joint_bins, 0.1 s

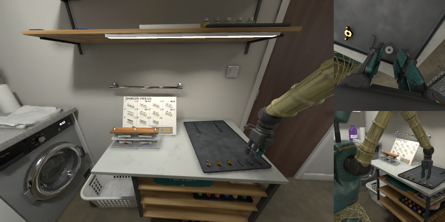R joints 168 21 -32 122 -18 -37 -22, 498 -560 76, 1 0 -100, 1 -100 1, 33. Torso joints 458. Base. Camera 141 -17 539, 89 -16 -42, -18 -98 0

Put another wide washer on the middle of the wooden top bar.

125 129 128 129 128 132 129 74 128 128 128 128
